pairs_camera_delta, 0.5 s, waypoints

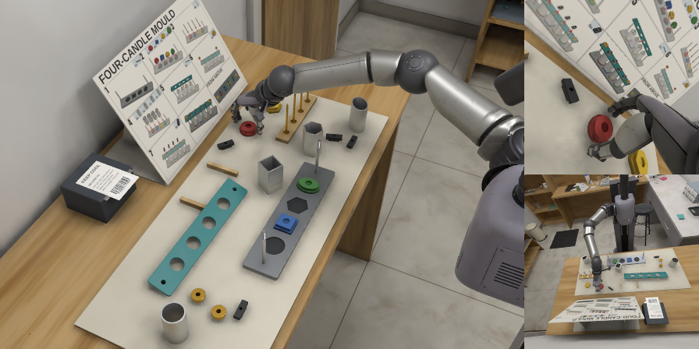R -34 -126 1549, 0 69 72, -76 -47 45, 60, tips 13 3 105, 20 75 106, 5 76 105, -9 33 55. Base. Camera 1063, 0 -69 -72

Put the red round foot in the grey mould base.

position x=+0 y=+3 z=+2 rotation rx=+0.0 ry=+0.0 rz=+0.0 grip=-19 thumb thumb_x=+0 thumb_y=+11 thumb_z=+0 index index_x=+0 index_y=-9 index_z=+0 middle middle_x=+0 middle_y=-12 middle_z=+0 ring ring_x=+0 ring_y=+0 ring_z=-1 | base forward=+0 left=+0 turn_left=+0.0
